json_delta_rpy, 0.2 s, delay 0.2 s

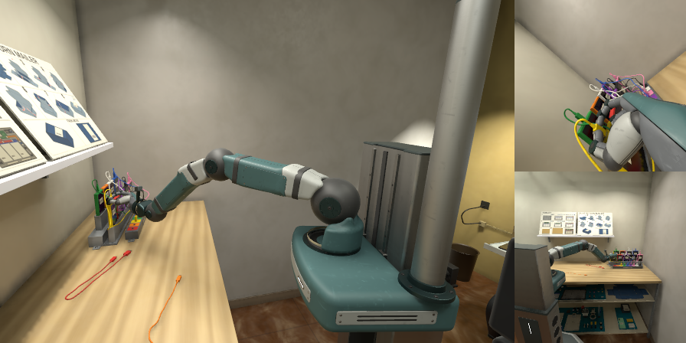R 819 -405 175, 99 12 3, 12 -99 -4, 0, tips 18 36 106, 24 57 107, 6 45 63. Base. Camera 275 574 501, -4 -98 -20, -100 4 3

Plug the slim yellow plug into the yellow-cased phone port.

{"arm": {"position": {"x": -0.2, "y": 0.2, "z": -0.6}, "thumb": {"thumb_x": 0.0, "thumb_y": -0.9, "thumb_z": 1.0}}}
